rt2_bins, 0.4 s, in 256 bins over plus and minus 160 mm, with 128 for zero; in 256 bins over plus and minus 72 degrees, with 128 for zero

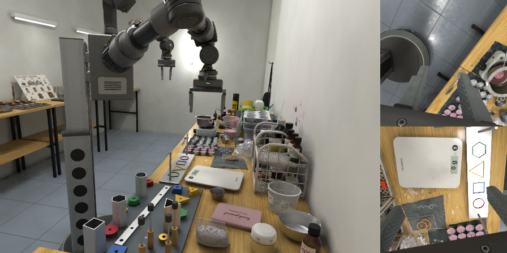R 390 -399 291, 0 0 -100, -92 39 0, 110. L 402 349 370, 0 0 -100, 98 -18 0, 40. Base. Camera 12 -1311 461, 31 92 -24, 95 -32 4

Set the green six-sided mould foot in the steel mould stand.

0 128 128 128 128 128 128 0 128 128 128 128 128 128 163 128 128 103
